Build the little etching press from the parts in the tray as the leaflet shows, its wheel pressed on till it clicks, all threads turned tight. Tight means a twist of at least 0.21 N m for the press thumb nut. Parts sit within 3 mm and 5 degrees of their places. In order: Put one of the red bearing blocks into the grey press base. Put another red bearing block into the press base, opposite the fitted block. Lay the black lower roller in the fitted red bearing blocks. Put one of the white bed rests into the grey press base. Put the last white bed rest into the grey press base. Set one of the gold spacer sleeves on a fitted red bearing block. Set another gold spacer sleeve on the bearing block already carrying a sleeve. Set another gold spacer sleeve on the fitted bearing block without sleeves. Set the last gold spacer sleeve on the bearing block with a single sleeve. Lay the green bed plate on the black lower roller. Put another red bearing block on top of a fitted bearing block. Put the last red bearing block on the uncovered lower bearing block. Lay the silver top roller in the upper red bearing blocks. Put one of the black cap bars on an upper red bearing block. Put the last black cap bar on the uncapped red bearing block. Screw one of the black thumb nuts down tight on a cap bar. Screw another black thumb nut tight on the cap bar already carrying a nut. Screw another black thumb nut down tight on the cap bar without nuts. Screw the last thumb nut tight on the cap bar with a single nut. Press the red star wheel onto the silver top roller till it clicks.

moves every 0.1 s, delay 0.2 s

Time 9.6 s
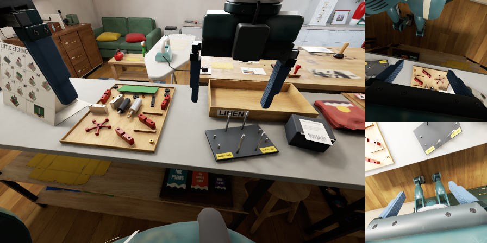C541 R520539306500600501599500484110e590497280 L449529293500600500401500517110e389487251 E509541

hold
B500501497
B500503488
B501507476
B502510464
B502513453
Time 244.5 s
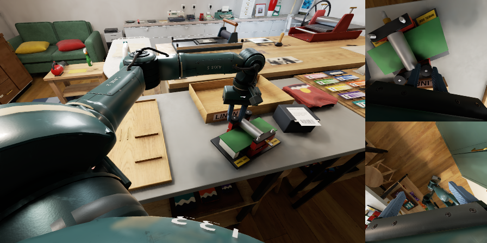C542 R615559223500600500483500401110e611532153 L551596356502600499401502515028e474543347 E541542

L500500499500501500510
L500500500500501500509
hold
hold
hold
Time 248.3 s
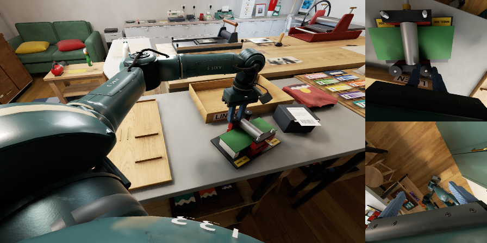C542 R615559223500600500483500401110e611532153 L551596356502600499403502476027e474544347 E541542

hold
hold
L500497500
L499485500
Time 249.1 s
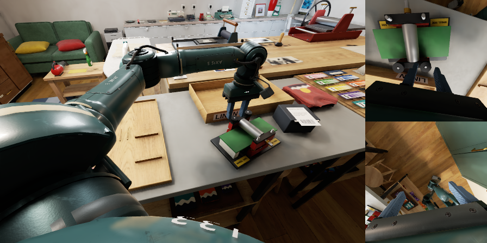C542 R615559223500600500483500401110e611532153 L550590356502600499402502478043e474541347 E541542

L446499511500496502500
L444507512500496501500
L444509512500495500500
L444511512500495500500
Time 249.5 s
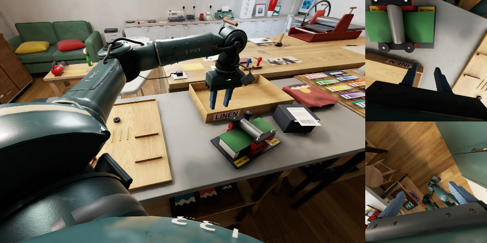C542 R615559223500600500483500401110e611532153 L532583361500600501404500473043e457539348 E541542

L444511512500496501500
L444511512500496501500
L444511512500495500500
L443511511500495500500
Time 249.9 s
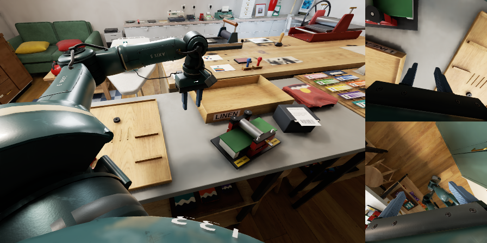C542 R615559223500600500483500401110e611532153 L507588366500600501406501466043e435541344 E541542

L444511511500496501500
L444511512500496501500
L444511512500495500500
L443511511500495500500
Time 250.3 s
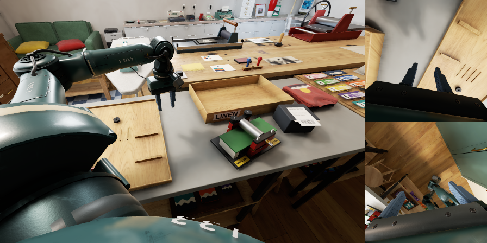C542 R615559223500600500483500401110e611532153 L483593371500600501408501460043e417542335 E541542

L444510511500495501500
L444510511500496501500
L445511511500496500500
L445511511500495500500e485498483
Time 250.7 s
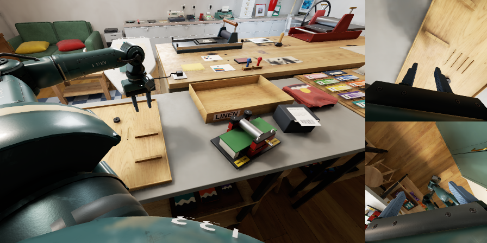C542 R615559223500600500483500401110e611532153 L459598377500600500411500454043e404540324 E541542

L448510510500495500500e488500486
L458507508e492500490
L471505506500498501500e496500495
L485503503
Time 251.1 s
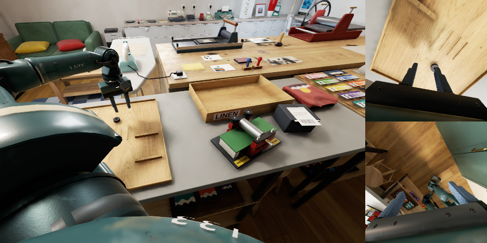C542 R615559223500600500483500401110e611532153 L436602382501600500415501448043e398539317 E541542

hold
hold
hold
L500511497500499500500
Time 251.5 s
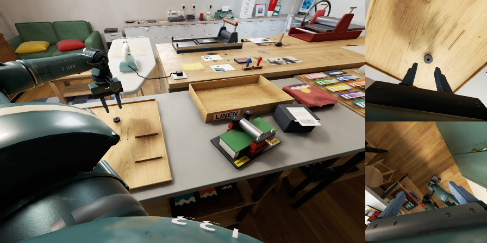C542 R615559223500600500483500401110e611532153 L428604384500600500416500446043e397539315 E541542

L500521494500498500500
L500526495
L500525497
L500520499
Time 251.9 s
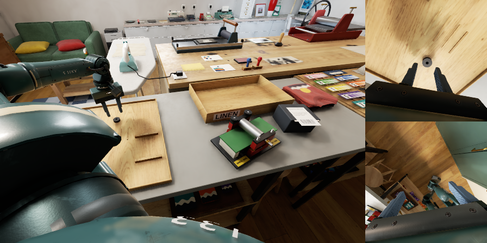C542 R615559223500600500483500401110e611532153 L428610382500600500417500445043e397539315 E541542

L499514500
L500507500
hold
hold
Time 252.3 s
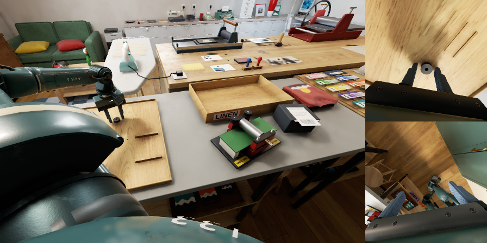C542 R615559223500600500483500401110e611532153 L428618382500600500417500445043e398539316 E541542

L500500500500500500467
hold
hold
hold
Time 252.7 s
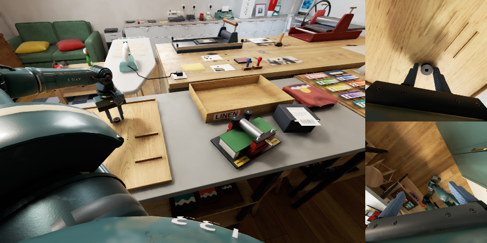C542 R615559223500600500483500401110e611532153 L428618382500600500417500445033e398539316 E541542

hold
hold
L500484500
L502467500500499500500
L509456498500495500500
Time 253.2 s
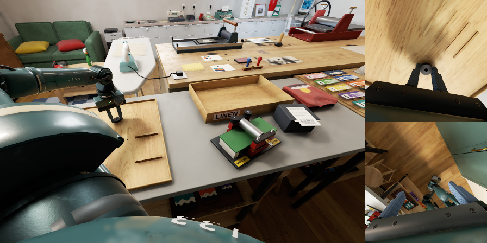C542 R615559223500600500483500401110e611532153 L428617381500600500417500445028e398539316 E541542

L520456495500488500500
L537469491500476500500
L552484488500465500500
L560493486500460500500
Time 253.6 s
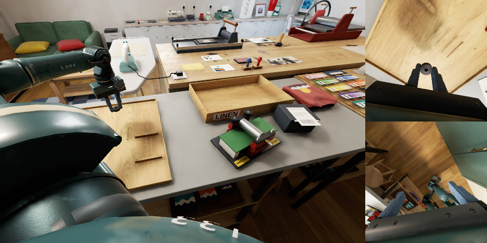C542 R615559223500600500483500401110e611532153 L434599380500600501425500434028e396538314 E541542

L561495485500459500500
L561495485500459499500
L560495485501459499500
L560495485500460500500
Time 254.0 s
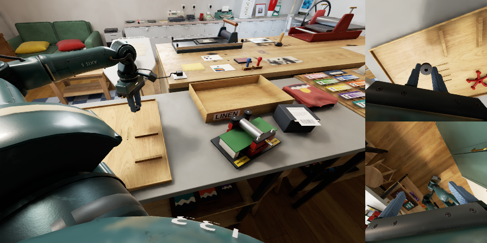C542 R615559223500600500483500401110e611532153 L459596373500600500473500404029e402539321 E541542

Re500501500 L560494485500460500500e533501528
L561494485501459500500
L561493485501459500500
L560495485500459500500
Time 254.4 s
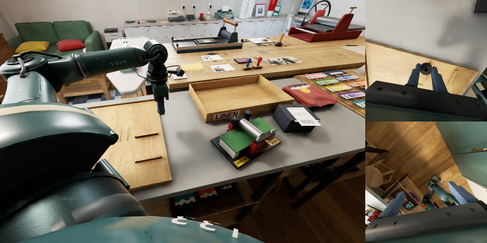C542 R615559223500600500483500401110e611532153 L485593366500600500532500405028e414542333 E541542

L560495485500459500500
L560494485501459499500
L560494485501459499500e553496515
L560494485500459500500
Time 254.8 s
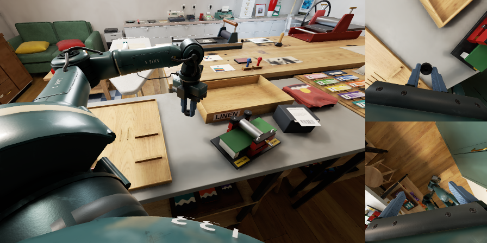C542 R615560223500600500483500401110e612532153 L510591359500600500580500440028e434542343 E541542

L560495484500459500500
L559497484500460500500
L559498484501460500500
L560499484501459500500
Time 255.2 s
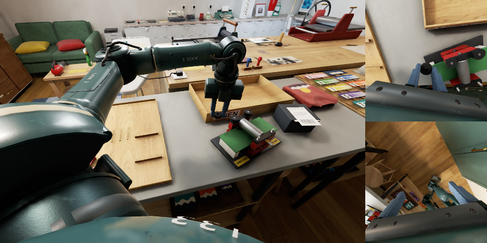C542 R615559223500600500483500401110e612532154 L536588352500600500600500496028e458541348 E541542

L560500484501459500500
L559500485501460499500
L556500485501462499500
L545501488500469500500
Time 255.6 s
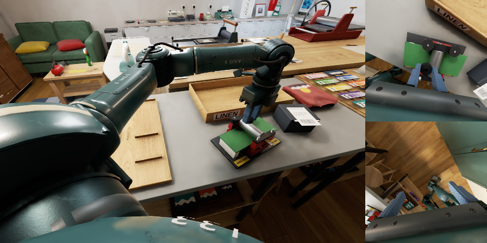C542 R615559223500600500483500401110e612532154 L562587345499600500585501553028e483540345 E541542

L532501492500478500500
L516500496500488499500
L505500499
hold
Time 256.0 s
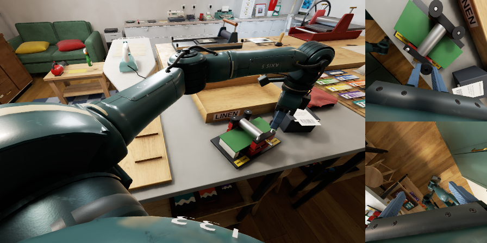C542 R615559223500600500483500401110e611532154 L579587340500600500557500582027e503539335 E541542

hold
hold
L500506502501483500500
L501511503502468500500
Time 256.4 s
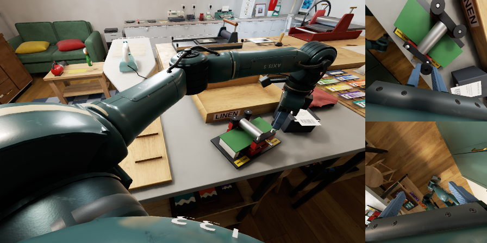C542 R615559223500600500483500401110e612532154 L580587340501600500556500583027e504539335 E541542

L501512502501474500500
L501510501501489499500
L500510500
L500510500500499500500
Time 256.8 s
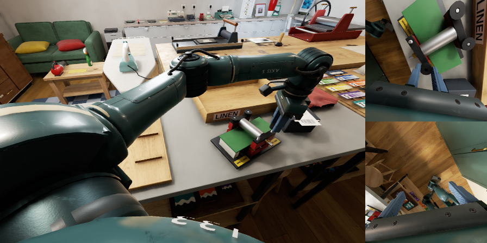C542 R615559223500600500483500401110e612532154 L580591341501600501526499597027e504541335 E541542

hold
hold
hold
L500502501500524500500
L500502501500546500500
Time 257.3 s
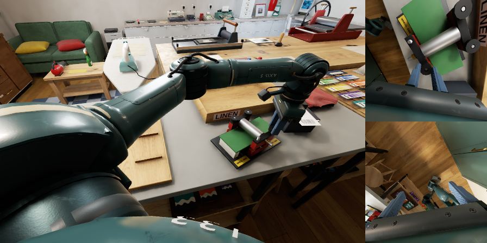C542 R615559223500600500483500401110e612532154 L580594341501600502524498597027e504543335 E541542

L500502501500555500500
L500502501500556501500
L500502501500557501500
L500502501500556500500
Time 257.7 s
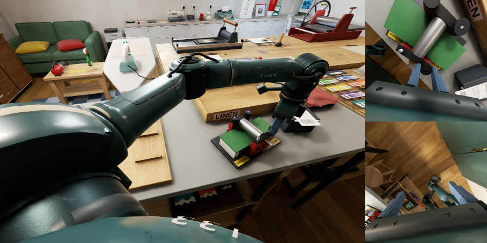C542 R615559223500600500483500401110e612532154 L580594341502600501570498572027e504543335 E541542

L501502501500556500500
L501502501501557500500
L501502501501557500500
L501502501500556500500
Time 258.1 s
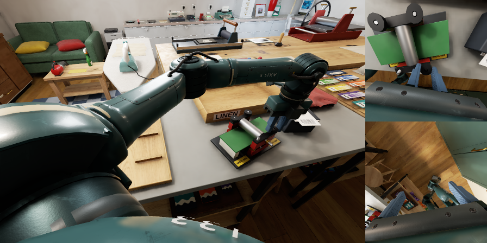C542 R615559223500600500483500401110e612532154 L580594341501600501600499497027e504542335 E541542

L501502501500556500500
L501502501501556500500
L501502501501556500500
L501502501501557500500
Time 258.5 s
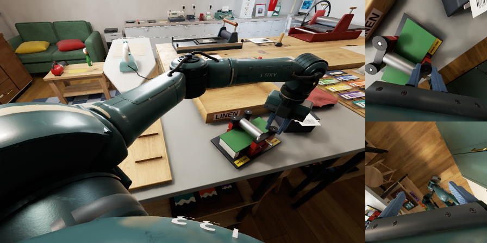C542 R615559223500600500483500401110e612532154 L580594341501600501566500425027e504542335 E541542

L501502501501557500500
L501502501501557500500
L501502501501556500500
L501501501501556500500
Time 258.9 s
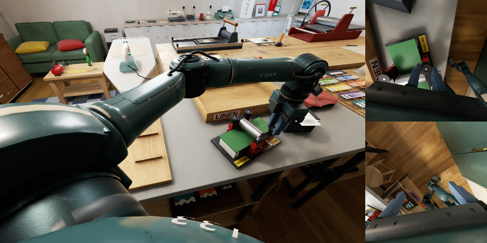C542 R615559223500600500483500401110e612532154 L580594341501600501490501401027e504542335 E541542

L501501500501557500500
L501501500501557500500
L501501500500556500500
L501501500500556500500
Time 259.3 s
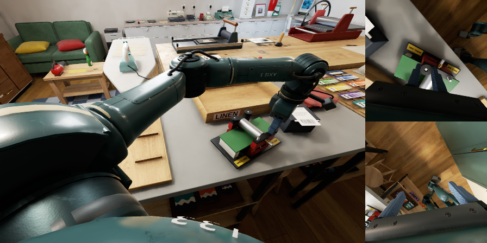C542 R615559223500600500483500401110e612532154 L580594341501600501420502440027e504541335 E541542

L501501500500556500500
L501501500500556500500
L501501500500556500500
L501501500501556500500
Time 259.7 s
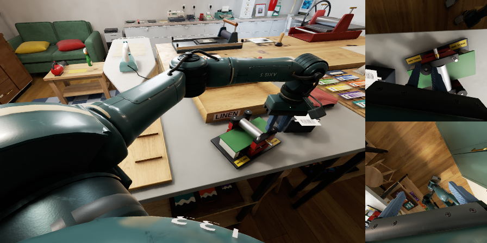C542 R615559223500600500483500401110e612532154 L580594341502600501402501517027e504541335 E541542

L501501500501556501500
L501501500501553501500
L501501500501534500500
hold
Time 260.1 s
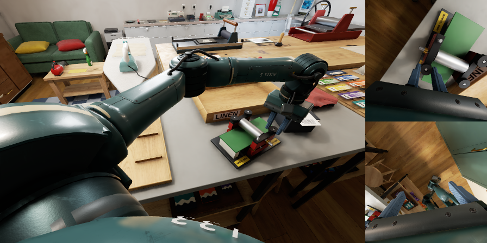C542 R615559223500600500483500401110e612532154 L580594341502600501446500584027e504541335 E541542

hold
hold
L501501501500479500510
L501501501500457500500
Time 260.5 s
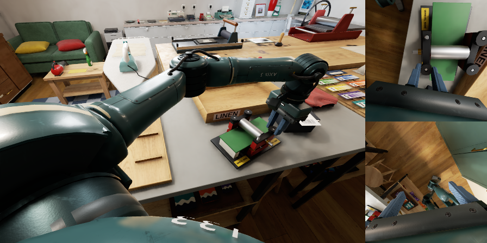C542 R615559223500600500483500401110e612532154 L580594341501600501473499596027e504541335 E541542

L500501500501447500500
L500500499501447500500
L500500500500447499500
L500500500500447499500
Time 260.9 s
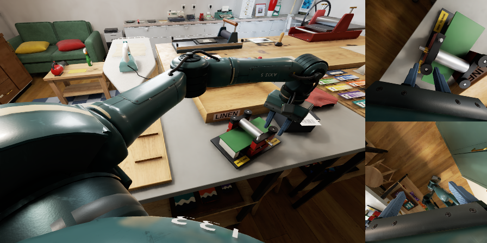C542 R615559223500600500483500401110e611532154 L580595341501600501430500571037e504541335 E541542

L500500500500447500500
L500500500500447500500
L500500500500447499500
L500500500500447499500
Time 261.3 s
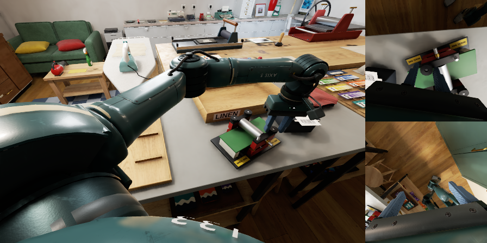C542 R615559223500600500483500401110e612532153 L580595341501600502400501500037e504541335 E541542

L500500500500447500500
L500500500500447500500
L500500500500448500500
L500500500500448499500
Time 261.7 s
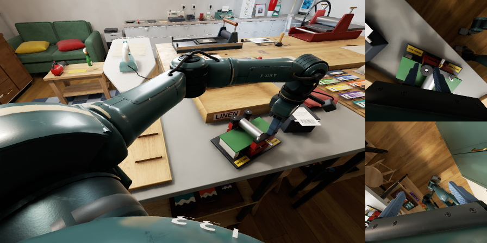C542 R615559223500600500483500401110e612532154 L580595341501600502429502429037e504542335 E541542

L500500500500447499500
L500500500500447500500
L500500500500447500500
L500500500500447499500
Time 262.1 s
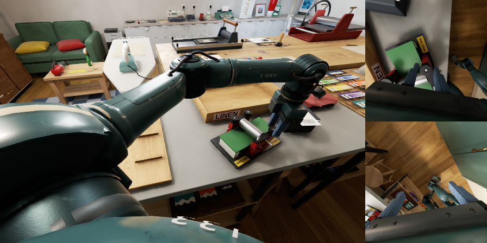C542 R615559223500600500483500401110e612532154 L580595341501600502499502400037e504542335 E541542

L500500500500447499500
L500500500500447500500
L500500500500447500500
L500500500500447500500
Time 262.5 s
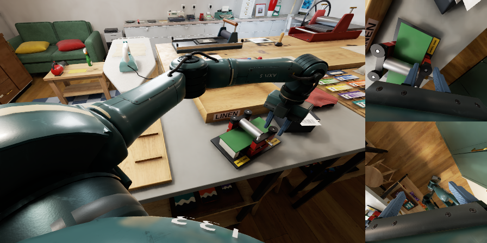C542 R615559223500600500483500401110e612532154 L580595341502600502570500429037e504542335 E541542

L500500500500447500500
L500500500500455500487
L500500500500491500500
L500500500500530500500
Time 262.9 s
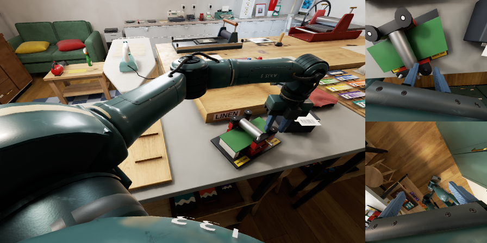C542 R615559223500600500483500401110e612532154 L580595341501600502600499500037e504542335 E541542

L501500500500549500500
L501500500500553500500
L501500500500554500494
L500500500500553500500
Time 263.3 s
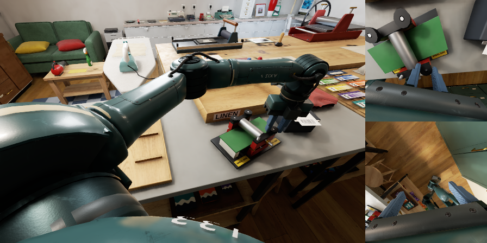C542 R615559223500600500483500401110e612532154 L580595341501600502597500478028e504542335 E541542

L500500500500553500500
L500500500500553500500
L500500500500553501500
L500500500500553501500
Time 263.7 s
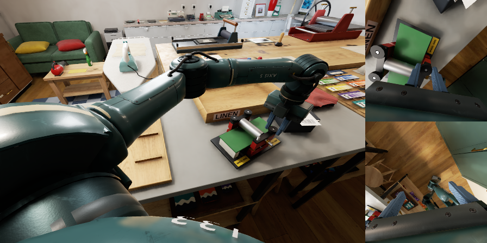C542 R615559223500600500483500401110e612532154 L580595341501600502553501415028e504542335 E541542

L500500500500553500500
L500500501500553500500
L500500501500553500500
L500500501500553500500
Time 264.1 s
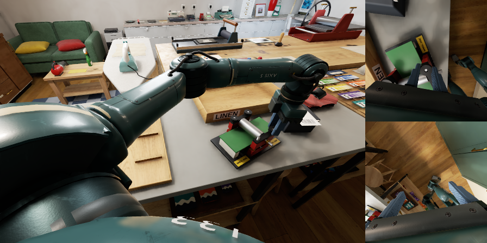C542 R615559223500600500483500401110e612532154 L580595341501600502477502403028e504542335 E541542

L500500501500553501500
L500500501500553501500
L501500501500553501500
L501500501500553500500
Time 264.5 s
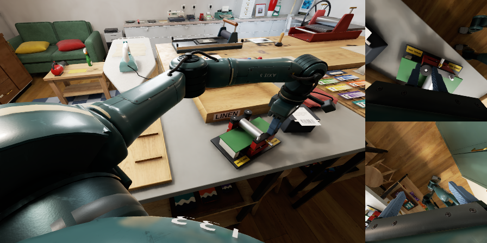C542 R615559223500600500483500401110e612532154 L580595341502600501415502448028e504542335 E541542

L501500501501553500500
L501500501501553500500
L501500501500553500500
L501500501500553500500
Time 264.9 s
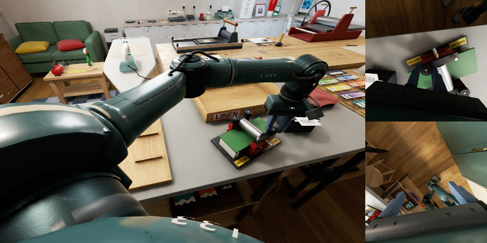C542 R615559223500600500483500401110e612532154 L580595341501600501403501523028e504542335 E541542

L501500501501553500500
L501500501501549500500
L501500501501531500500
hold
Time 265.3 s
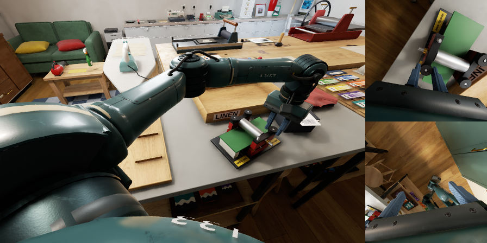C542 R615559223500600500483500401110e612532154 L580595341501600501448500585028e504541335 E541542

hold
hold
L501500501500478500510
L501500501500456500509
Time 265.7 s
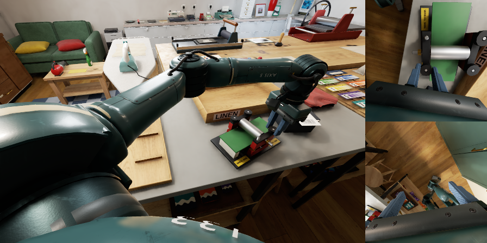C542 R615559223500600500483500401110e612532154 L580595341501600501473499596028e504541335 E541542

L501500500501447500500
L500500500501447500500
L500500500500447499500
L500500500500447499500
